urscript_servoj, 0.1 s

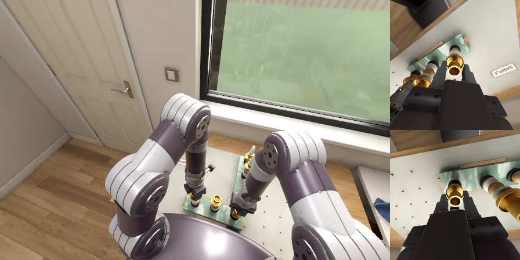R joints -25 19 47 114 -69 0 -89, 282 -87 136, 0 0 -100, -3 100 0, 39. L joints -19 19 36 125 27 0 131, 283 113 166, 0 0 -100, 67 75 0, 39. Torso joints 804. Base. Camera 18 25 899, 64 22 -74, 32 -95 0
servoj([-0.4329, 0.3257, 0.8220, 1.9971, -1.1969, -0.0002, -1.5457]) # right
rq_move(150) # right
servoj([-0.3312, 0.3240, 0.6330, 2.1885, 0.4635, -0.0035, 2.2816]) # left
rq_move(150) # left
set_torso([0.804])
set_base([0.000, 0.000, 0.0000])

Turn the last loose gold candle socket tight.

servoj([-0.4344, 0.3230, 0.8302, 1.9922, -1.2851, -0.0005, -1.6337]) # right
servoj([-0.3320, 0.3311, 0.6254, 2.1893, 0.4914, -0.0026, 2.4307]) # left
set_torso([0.805])
set_base([0.000, 0.000, -0.0002])
